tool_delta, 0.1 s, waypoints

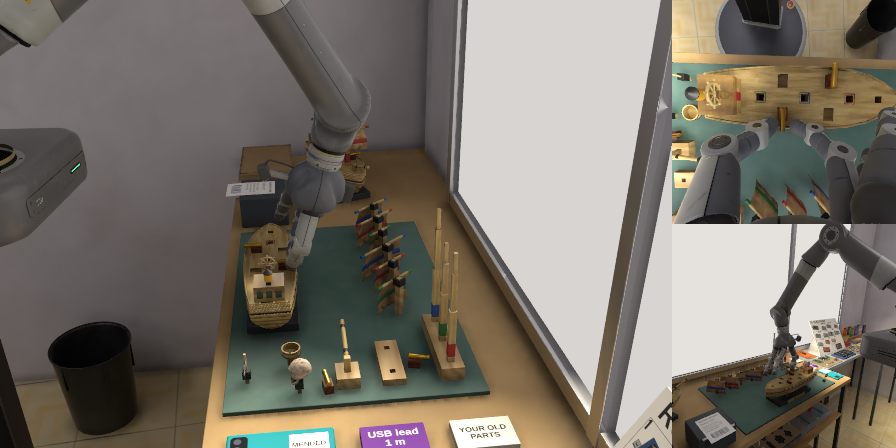R -93 545 1024, -33 94 0, -6 -2 100, 15, tips 0 -20 176, 30 121 160, 0 18 178, -30 121 160. Base. Camera 668, -1 43 90, 100 3 0

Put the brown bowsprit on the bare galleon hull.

R501500500499501499499t500499500i500502498m500499500r500502498 B501500500
